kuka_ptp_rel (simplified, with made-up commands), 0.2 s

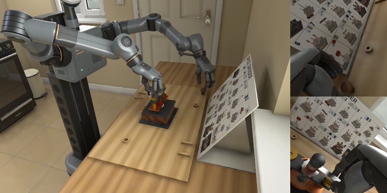R joints 130 69 -125 118 81 -44 71, 608 -138 173, 0 -1 -100, 99 11 0, 8, tips 17 34 123, 25 59 125, 6 59 125, -13 40 66. L joints 83 63 -84 86 90 -44 14, 715 193 76, 0 0 -100, -87 49 0, 41, tips 16 -18 124, 26 -76 125, 6 -76 125, -13 -40 66. Torso joints 583. Base. Camera 1003 -778 610, -48 71 -52, 85 53 -7

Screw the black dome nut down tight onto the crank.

R: PTP_REL {A1 -0.03, A2 0.08, A3 0.03, A4 0.01, A5 0.05, A6 0.12, A7 -0.31}
R: GRIP(0.0)
R: SET_thumb({thumb_x 1.7, thumb_y 12.2, thumb_z -5.7})
R: SET_index({index_x -0.1, index_y -5.6, index_z -2.5})
R: SET_middle({middle_x 0.0, middle_y -5.3, middle_z -3.1})
R: SET_ring({ring_x 0.0, ring_y 0.0, ring_z -1.0})
L: PTP_REL {A1 0.02, A2 0.08, A3 -0.01, A4 0.12, A5 -0.05, A6 0.01, A7 0.08}
L: GRIP(41.5)
